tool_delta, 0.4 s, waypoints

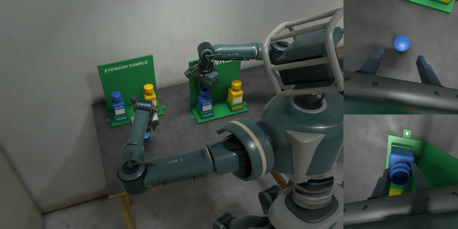R 99 862 1106, 0 100 -1, -64 1 77, 41. L -168 913 942, -12 91 40, 96 0 30, 69. Base. Camera 997, -4 66 75, 100 6 0

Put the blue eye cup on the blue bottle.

R500501501499500578511 L500500500 B500500500
